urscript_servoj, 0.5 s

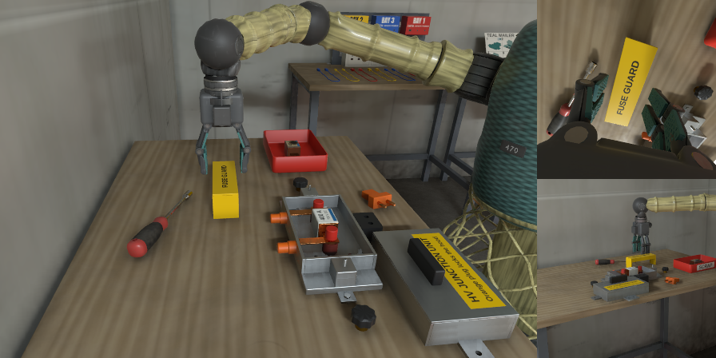R joints 108 33 74 79 -74 -88 -28, 877 -171 88, 0 0 -100, -95 32 0, 67. Torso joints 493. Base. Camera 1116 522 409, -40 -80 -44, -90 44 2
servoj([1.8935, 0.5771, 1.2991, 1.3773, -1.2859, -1.5355, -0.4846])
rq_move(102)
set_torso([0.493])
set_base([0.000, 0.000, 0.0000])

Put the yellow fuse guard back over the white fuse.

servoj([1.8505, 0.5821, 1.2955, 1.3910, -1.3159, -1.4987, -0.4755])
set_base([0.000, 0.000, 0.0001])
